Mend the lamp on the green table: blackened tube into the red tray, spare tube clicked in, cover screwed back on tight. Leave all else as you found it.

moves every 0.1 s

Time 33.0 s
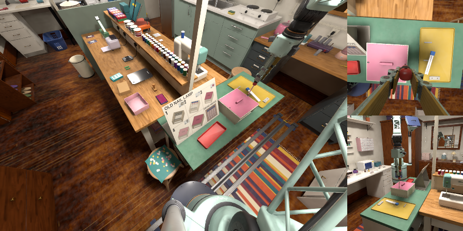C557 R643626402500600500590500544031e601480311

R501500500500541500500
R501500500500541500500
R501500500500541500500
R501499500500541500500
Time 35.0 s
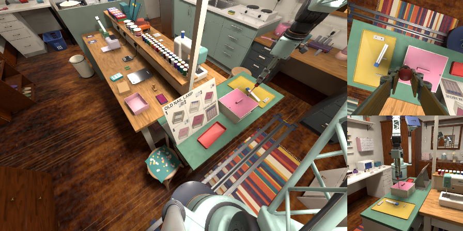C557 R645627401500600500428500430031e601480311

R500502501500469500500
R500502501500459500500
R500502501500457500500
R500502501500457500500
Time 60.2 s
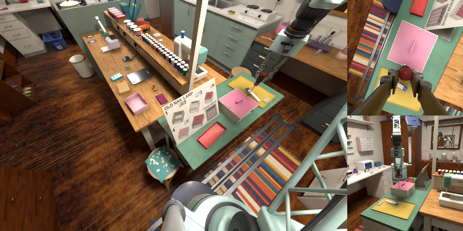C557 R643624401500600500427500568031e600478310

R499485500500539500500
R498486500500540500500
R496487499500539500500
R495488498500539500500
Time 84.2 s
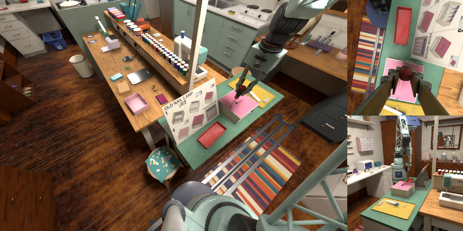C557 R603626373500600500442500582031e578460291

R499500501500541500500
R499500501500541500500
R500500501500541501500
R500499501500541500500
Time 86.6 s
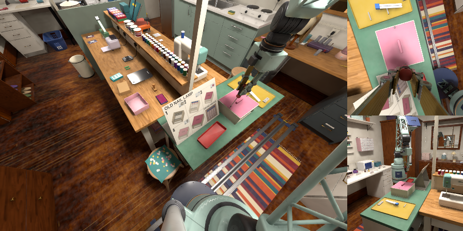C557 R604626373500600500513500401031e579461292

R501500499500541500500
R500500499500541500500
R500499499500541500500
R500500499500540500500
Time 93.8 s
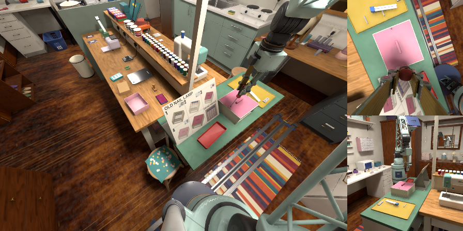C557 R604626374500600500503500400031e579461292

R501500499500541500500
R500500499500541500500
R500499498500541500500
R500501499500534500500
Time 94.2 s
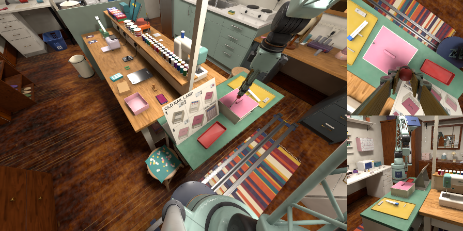C557 R604626373500600500447500415031e579460291

R500505499500518500500
R500506500500497500500
R500503501500476500500
R500502502500463500500
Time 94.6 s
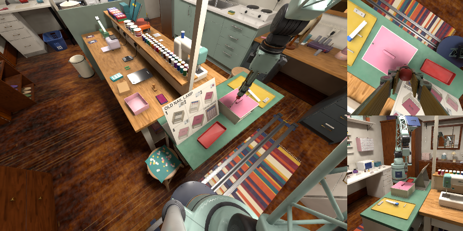C557 R604627373500600500458500409031e579461292

R500502502500458500500
R500502501500457500500
R500502501501456500500
R499502501501456500500
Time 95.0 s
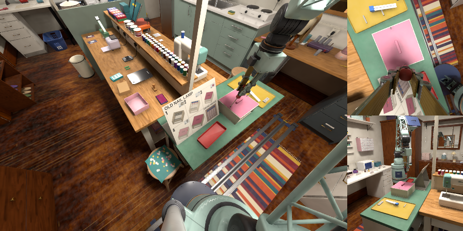C557 R604627374499600500519500402031e579461293

R499502501500457500500
R499502501500457499500
R499502501500457500500
R499502500501457500500
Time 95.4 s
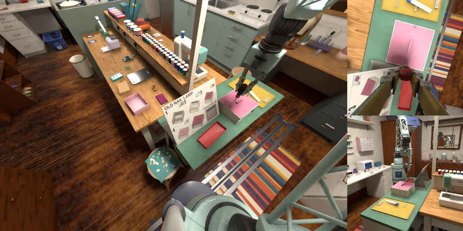C557 R604627374500600500572500431031e579461293

R499502500500456500500
R499502500500456500500
R499502501500457500500
R499502500500457500500
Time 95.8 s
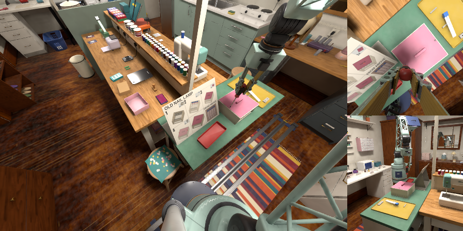C557 R604627374499600500599501486030e579461293

R498502500500457499500
R498502499500457499500
R499502499500457500500
R500502499500456500500
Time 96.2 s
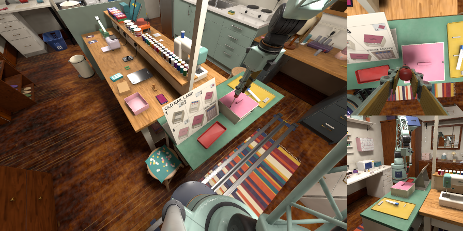C557 R603627374499600500589500546030e578461293

R500502499500456500500
R499502499500457499500
R500502499500457499500
R500502499500457499500
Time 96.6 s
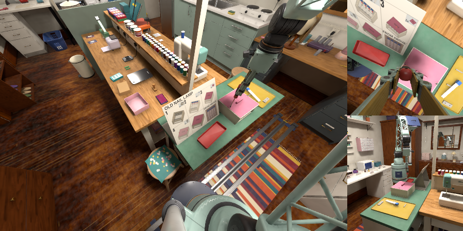C557 R603627374499600500545500589030e579461292

R501502499500456499500
R501502499500456499500
R501502499500457499500
R501502499501457499500
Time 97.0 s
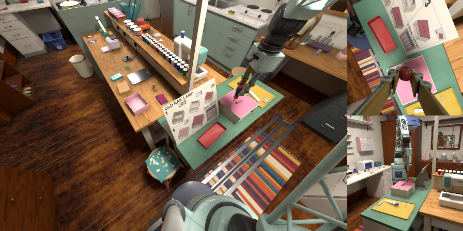C557 R603627373499600499485501599030e579461292

R501502499501457499500
R501502499501457499500
R501502500500456499500
R501502500500456500500
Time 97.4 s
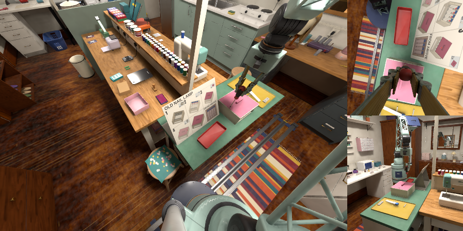C557 R603627373499600499430500571030e579461292

R501502500501462500500
R501502500501478499500
R500502500501492499500
hold
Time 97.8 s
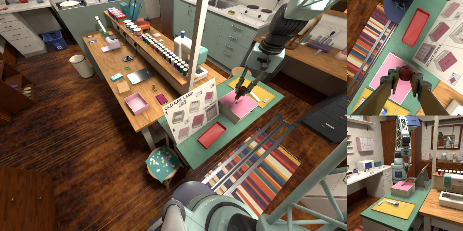C557 R603627372500600500413500550030e579461292

hold
R500499501500506500500
R500496501500515500500
R499495501500527500500
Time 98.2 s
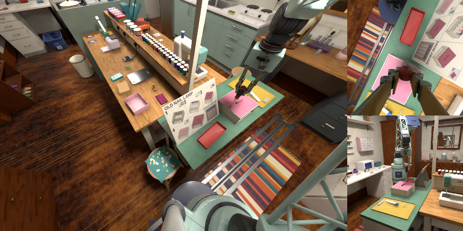C557 R603626373500600499422500562030e578460292

R499497500501536499500
R499500501501540500500
R499500501500541500500
R500500501499541500500
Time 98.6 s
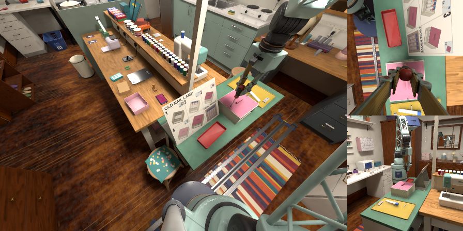C557 R603626373500600500469500595030e578460291

R500500501499541500500
R500500501500541500500
R500500501500541500500
R500500501500541500500
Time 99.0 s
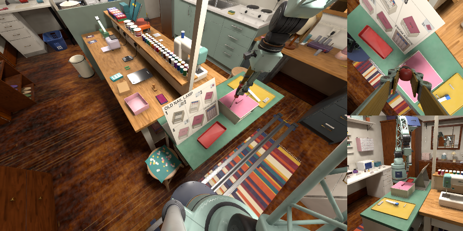C557 R603626373500600500529500596030e578460292

R500500501500541500500
R500499501500541500500
R500499501500541500500
R501500501500541500500
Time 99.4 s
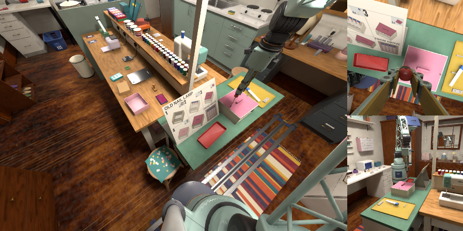C557 R603626374500600500578500563030e578460292

R501500501500541500500
R501500501500541500500
R501500501500541500500
R501500500500541500500
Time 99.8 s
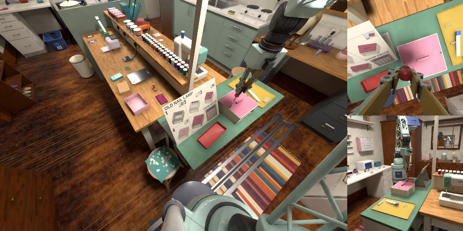C557 R603626374500600500600500507030e578461292

R501500500500541500500
R501499500500541500500
R501500500500542500500
R501500499500541500500
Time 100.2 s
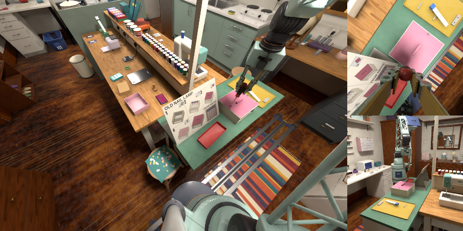C557 R604626374500600500586500449030e579461292

R501500499500541500500
R501499499500541500500
R501499499500541500500
R501500499500541500500
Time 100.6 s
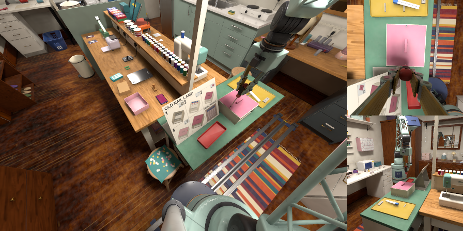C557 R604626374500600500542500409030e579461292

R501500499500542500500
R500500499500541500500
R500500499500541500500
R500500499500541500500
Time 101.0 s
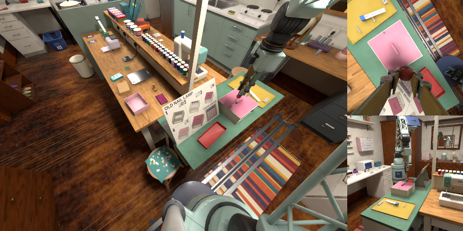C557 R604626373500600500482500402030e579460291

R500500499500541500500
R500499499500540500500
R500502499500528500500
R500505500
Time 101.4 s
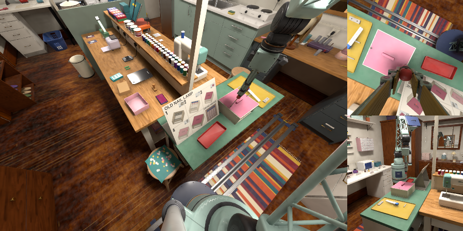C557 R604627373500600500439500421030e579460291

R500506501500488500500
R500503501500469500500
R500502501501459500500
R500502501501457500500
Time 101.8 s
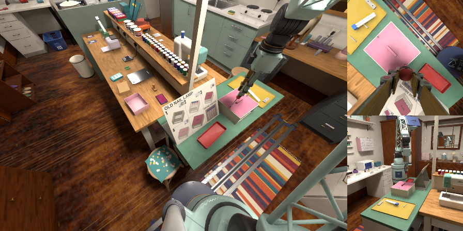C557 R604627373500600500478500402030e579461292

R500502502500457500500
R500502502500457500500
R499502501500457500500
R499502500501457500500
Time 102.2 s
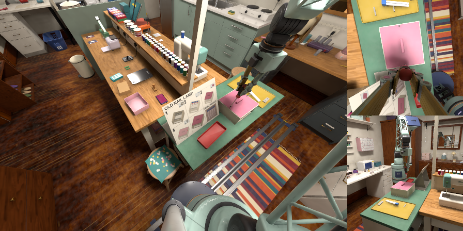C557 R604627374500600500539500408030e579461293

R499502500501456500500
R499502501500456500500
R499502501500457500500
R499502500500457499500
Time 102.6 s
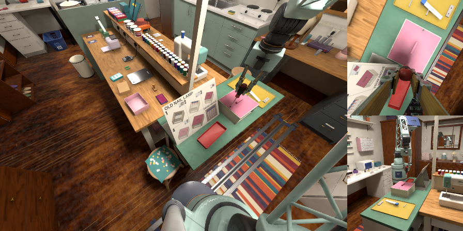C557 R604627374499600499585500448030e579461293

R499502500501457500500
R499502499501457500500
R498502500500456500500
R498502499500457499500
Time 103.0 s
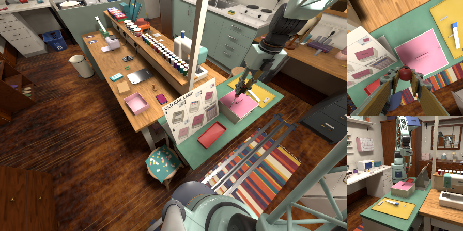C557 R603627374500600500600500508030e579461293

R499502499500457499500
R499502499500457500500
R500502499500457500500
R499502499500457499500
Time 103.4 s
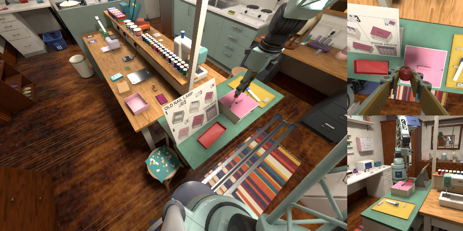C557 R603627374499600500577501564030e579461292

R500502499500456499500
R500502499500456499500
R501502499500457499500
R500502499500457499500
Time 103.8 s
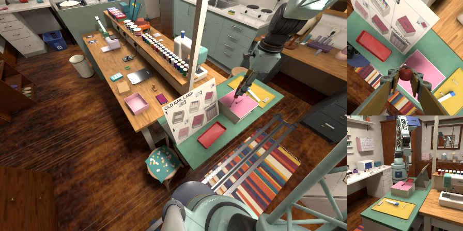C557 R603627373499600500525501597030e579461292

R501502499501457499500
R501502499500457499500
R501502499501457499500
R501502499501456499500
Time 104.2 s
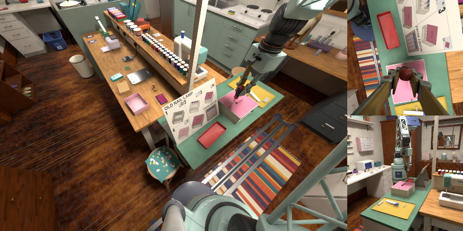C557 R603627373499600500464500593030e579461292

R501502499501456499500
R502502500501457499500
R501502500501457499500
R501502500501468499500
